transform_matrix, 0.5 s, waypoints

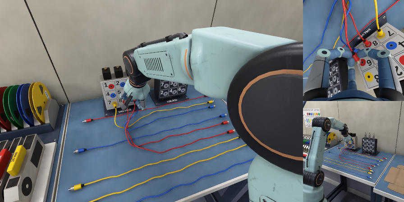R 571 93 97, 44 1 -90, 85 32 42, 9, tips 0 -12 131, 11 11 134, -10 -2 130. Base. Head -18 38. Camera 76 183 488, 75 -24 -62, -31 -95 0
matrix: -0.286 0.850 0.442 0.571 0.948 0.317 0.005 0.093 -0.136 0.420 -0.897 0.097; gripper: 0.009; thumb: 0.000 -0.012 0.131; index: 0.011 0.011 0.134; middle: -0.010 -0.002 0.130
base: 0.000 0.000 0.000
head: -0.314 0.664

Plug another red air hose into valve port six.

matrix: -0.269 0.854 0.445 0.593 0.954 0.300 -0.001 0.091 -0.135 0.424 -0.896 0.083; gripper: 0.000; thumb: 0.000 -0.010 0.129; index: 0.002 0.002 0.127; middle: -0.003 0.001 0.127
